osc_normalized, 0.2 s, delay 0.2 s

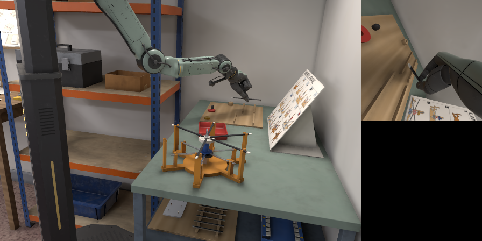R 825 -26 102, 48 -34 -81, 71 69 13, 0, tips 19 46 148, 22 66 150, 8 54 76, -14 51 68. Base. Camera -202 -1143 470, 47 82 -32, 87 -49 3

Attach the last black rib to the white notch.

[0.000, 0.000, 0.000, 0.000, 0.000, 0.000, 1.00, 0.000, 0.000, 0.000, 0.000, 0.000, 0.000, 0.000, 0.000, 0.000, 0.000, 0.000, 0.000, -0.256, 0.000, -0.002]
